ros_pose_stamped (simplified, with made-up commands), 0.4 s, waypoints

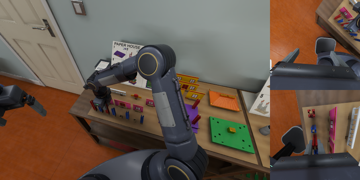R 460 36 101, 0 0 -100, 83 -55 0, 16. L 324 279 362, 0 0 -100, 0 -100 0, 110. Base. Camera 45 -21 726, 60 -18 -78, -29 -96 0
right_pose: {position: {x: 0.4595, y: 0.0360, z: 0.1005}, orientation: {x: -0.881, y: -0.474, z: 0.001, w: 0.001}}
right_gripper: {position: 0.0156}
left_pose: {position: {x: 0.3240, y: 0.2787, z: 0.3615}, orientation: {x: 1.000, y: 0.000, z: -0.001, w: 0.000}}
left_gripper: {position: 0.1100}
base: {forward: 0.0000, left: 0.0000, turn_left: 0.000}

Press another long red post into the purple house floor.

right_pose: {position: {x: 0.4595, y: 0.0360, z: 0.1105}, orientation: {x: -0.884, y: -0.468, z: 0.003, w: 0.000}}
right_gripper: {position: 0.0004}
left_pose: {position: {x: 0.3241, y: 0.2786, z: 0.3616}, orientation: {x: 1.000, y: 0.000, z: 0.000, w: 0.000}}
